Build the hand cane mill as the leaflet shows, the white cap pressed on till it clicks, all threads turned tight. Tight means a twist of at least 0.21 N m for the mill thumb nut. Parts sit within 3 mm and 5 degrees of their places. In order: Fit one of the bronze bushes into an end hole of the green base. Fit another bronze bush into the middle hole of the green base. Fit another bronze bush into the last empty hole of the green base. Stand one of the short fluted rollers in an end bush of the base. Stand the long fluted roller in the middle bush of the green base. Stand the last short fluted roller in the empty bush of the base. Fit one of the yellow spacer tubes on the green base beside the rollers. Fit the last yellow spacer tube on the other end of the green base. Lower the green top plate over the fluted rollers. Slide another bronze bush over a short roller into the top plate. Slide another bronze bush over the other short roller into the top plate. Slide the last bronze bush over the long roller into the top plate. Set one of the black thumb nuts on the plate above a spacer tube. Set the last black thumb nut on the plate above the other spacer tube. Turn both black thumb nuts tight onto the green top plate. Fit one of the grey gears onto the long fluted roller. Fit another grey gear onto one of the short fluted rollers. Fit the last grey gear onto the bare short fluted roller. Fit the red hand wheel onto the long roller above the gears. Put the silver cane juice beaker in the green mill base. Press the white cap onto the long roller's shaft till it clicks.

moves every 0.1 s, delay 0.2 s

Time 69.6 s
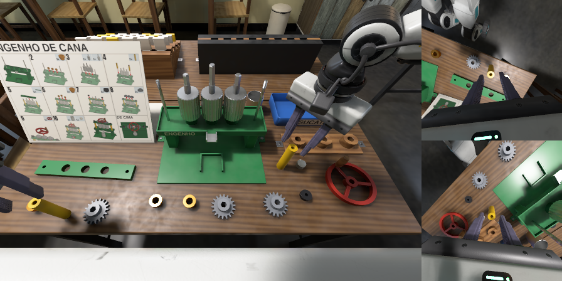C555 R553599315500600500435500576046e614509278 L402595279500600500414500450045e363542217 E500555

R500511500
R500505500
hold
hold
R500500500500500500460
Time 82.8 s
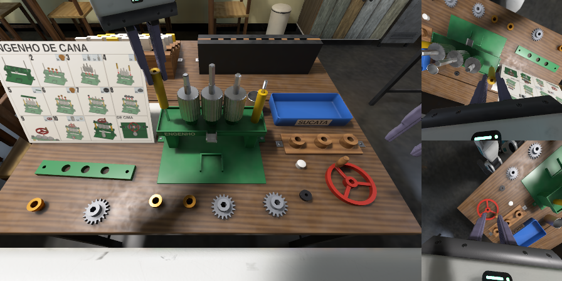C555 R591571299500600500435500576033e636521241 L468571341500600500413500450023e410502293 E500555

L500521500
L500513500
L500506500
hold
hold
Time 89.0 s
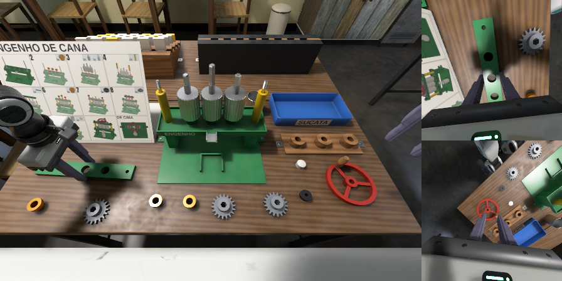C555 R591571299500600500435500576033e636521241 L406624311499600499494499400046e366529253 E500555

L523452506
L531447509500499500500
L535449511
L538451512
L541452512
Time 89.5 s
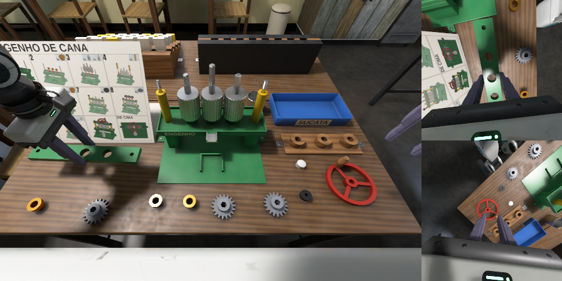C555 R591571299500600500435500576033e636521241 L419600315499600500496500400046e369522260 E500555

L543454512500499500500e524473529
L543456513e528472528
L544457514e530473526
L546459514e534474525
L547460514501499499500e538476524
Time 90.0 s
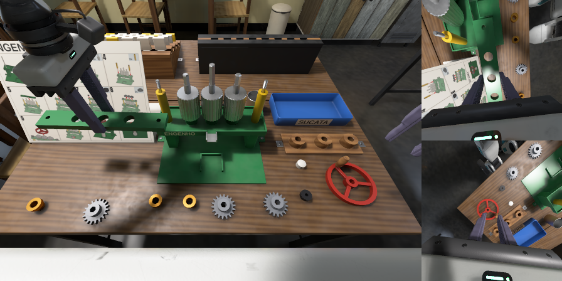C555 R591571299500600500435500576033e636521241 L443575322499600500497500400046e384508276 E500555

L548462515e541478522
L549463515e545479521
L550466516500500500500e549481519
L552469517500499500500e553484516
L553472517501499500500e556488513
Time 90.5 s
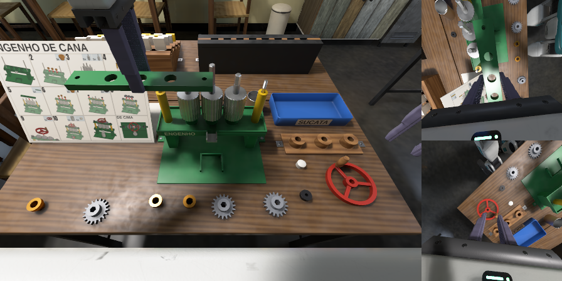C555 R591571299500600500435500576033e636521241 L470555330499600499498499400046e409496289 E500555

L552480517e556494511
L549490517501499499500e554500509
L538504515e541506507
L525514511e525509506
L512516506e510508504
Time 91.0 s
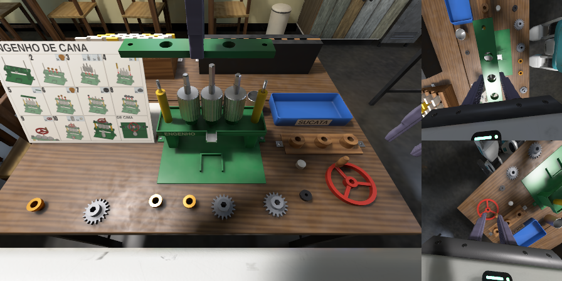C555 R591571299500600500435500576033e635521241 L497547339499600499500499400046e438494295 E500555

L503511502e501504502
L499505500
L499501500
hold
hold
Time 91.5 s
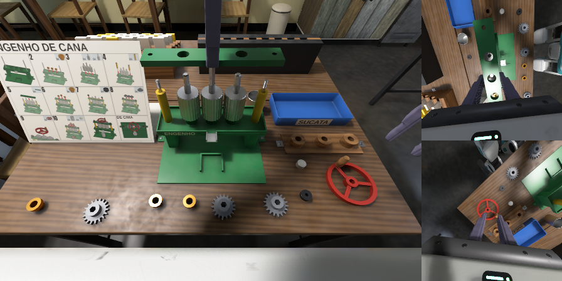C555 R591571299500600500435500576033e636521241 L500553340500600500500500400046e441496296 E500555

L499501500500500501500
L499506500
L499511500
L499516499
L500522499
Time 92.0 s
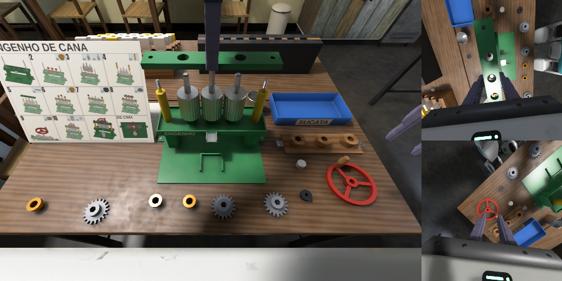C555 R591571299500600500435500576033e635521241 L500556341499600500500500400046e440497297 E500555

L500527500
L500523500
L500515500
L500506500
hold
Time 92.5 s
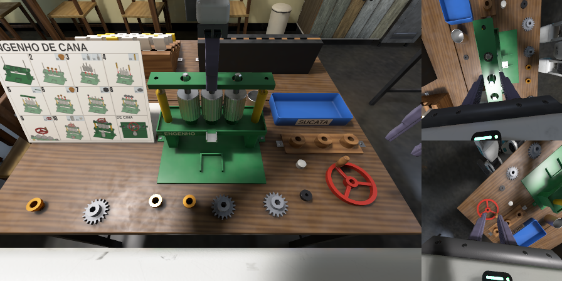C555 R591571299500600500435500576033e636521241 L500569341499600500500500400046e438503299 E500555

hold
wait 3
L500498499
hold
hold
L500498500
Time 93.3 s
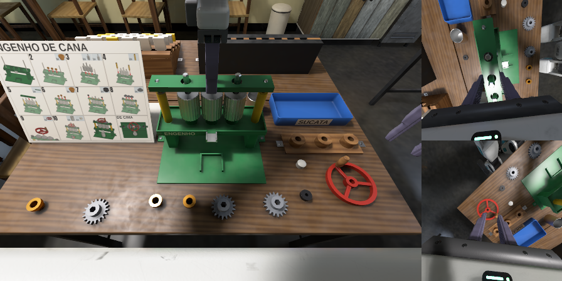C555 R591571299500600500435500576033e635521241 L500569340499600500500500400046e438503299 E500555

hold
L500499500
L500504500
L500509499e499500500
L500509499
L500506500
hold
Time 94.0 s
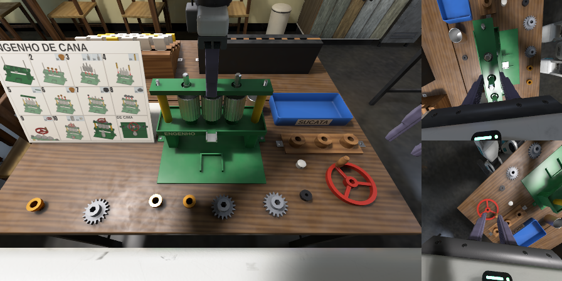C555 R591571299500600500435500576033e636521241 L500573340499600500500500400046e437503299 E500555

hold
hold
L500500499501499500511
hold
L500500500500500500500
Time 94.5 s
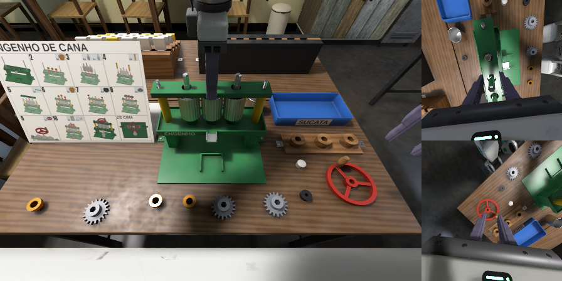C555 R591571299500600500435500576033e635521241 L500574340499600500501500400046e437504300 E500555

hold
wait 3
L500501500
hold
L500501500
hold
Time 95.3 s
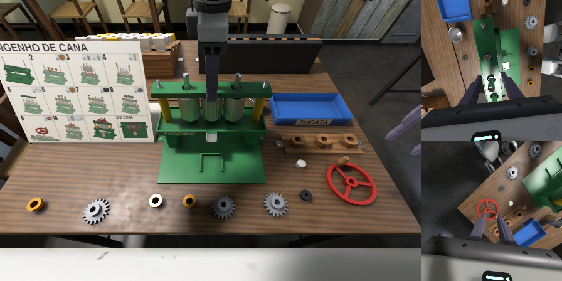C555 R591571299500600500435500576033e636521241 L500574340499600500501500400057e437504300 E500555

hold
hold
R492501499500500500521 L500491500
R481504498 L498481500500500500497
R466507496 L491471496
R453509494e489477524 L481466491
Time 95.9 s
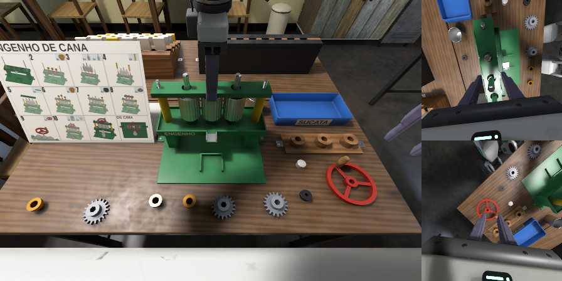C555 R588572299500600500436500576033e635520243 L500571340499600501500501400057e437502299 E500555

R445512493e484471530 L465471484
R442513493e477470537 L452482477
R441514493e470471542 L447493474
R441515493e464474544 L445502474
R441516493e458478545 L445509474
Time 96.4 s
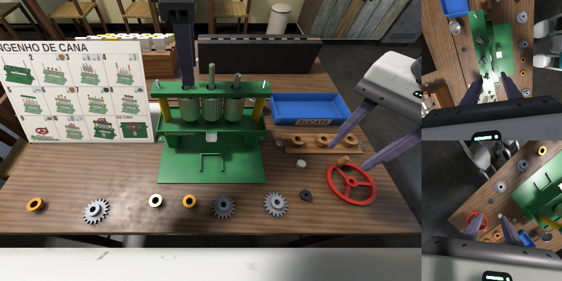C555 R561578295501600500435501576054e624504262 L482558332499600501500501400054e415496291 E500555

R441517494e452482544 L446513474
R441518494e446487542 L446517474
R442520494e443493539 L446520475
R442521494e440498534 L448521475
R443522494e438503529 L449523475499500500500
